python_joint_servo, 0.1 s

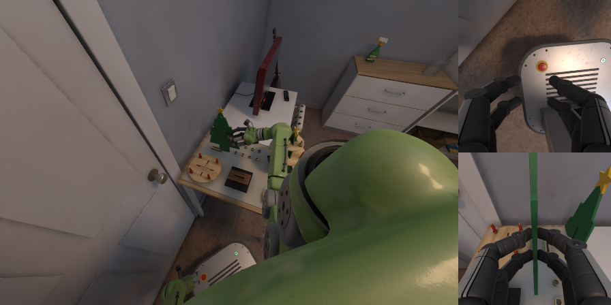R joints 42 -12 53 64 95 -108 52, 554 -330 976, 69 55 -47, 63 -78 0, 0, tips 18 -7 146, 18 8 146, -18 8 146, -18 -7 146. L joints -3 -33 30 35 18 -33 87, 154 173 480, 5 -8 -100, -11 -99 8, 39, tips 18 28 147, 18 -28 147, -18 -28 147, -18 28 147. Torso joints 734. Base. Head -31 53. Camera 95 -39 1573, 51 -31 -80, -52 -86 0
right.servo_j([0.732, -0.217, 0.928, 1.119, 1.662, -1.889, 0.903])
right.gripper.move(0.000)
right.move_thumb(0.018, -0.007, 0.146)
right.move_index(0.018, 0.008, 0.146)
right.move_middle(-0.018, 0.008, 0.146)
right.move_ring(-0.018, -0.007, 0.146)
left.servo_j([-0.054, -0.579, 0.518, 0.610, 0.314, -0.583, 1.520])
left.gripper.move(0.039)
left.move_thumb(0.018, 0.028, 0.147)
left.move_index(0.018, -0.028, 0.147)
left.move_middle(-0.018, -0.028, 0.147)
left.move_ring(-0.018, 0.028, 0.147)
torso.move(0.734)
base.move(0.000, 0.000, 0.000)
head.move(-0.544, 0.926)

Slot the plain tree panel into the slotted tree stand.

right.servo_j([0.842, -0.346, 1.011, 1.181, 1.800, -2.074, 0.955])
right.move_thumb(0.018, 0.025, 0.124)
right.move_index(0.018, -0.038, 0.108)
right.move_middle(-0.018, -0.035, 0.111)
right.move_ring(-0.018, 0.036, 0.110)
left.gripper.move(0.040)
head.move(-0.542, 0.926)
